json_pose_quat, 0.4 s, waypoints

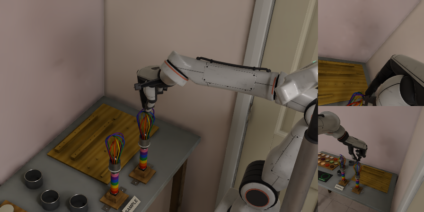R 495 -30 321, 6 -4 -100, 79 -61 8, 0, tips 22 56 176, 24 76 178, 9 63 95, -14 59 84, -31 58 76. Base. Camera -148 1135 1395, 36 -69 -63, -86 -50 6
{"arm": {"position": [0.495, -0.030, 0.321], "rotation": [0.034, 0.897, 0.441, 0.019], "gripper": 0.000, "thumb": [0.022, 0.056, 0.176], "index": [0.024, 0.076, 0.178], "middle": [0.009, 0.063, 0.095], "ring": [-0.014, 0.059, 0.084], "little": [-0.031, 0.058, 0.076]}, "base": [0.000, 0.000, 0.000]}

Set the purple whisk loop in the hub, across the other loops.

{"arm": {"position": [0.496, -0.030, 0.316], "rotation": [0.034, 0.897, 0.440, 0.019], "thumb": [0.022, 0.060, 0.175], "index": [0.024, 0.072, 0.177], "ring": [-0.015, 0.060, 0.084], "little": [-0.030, 0.058, 0.076]}}
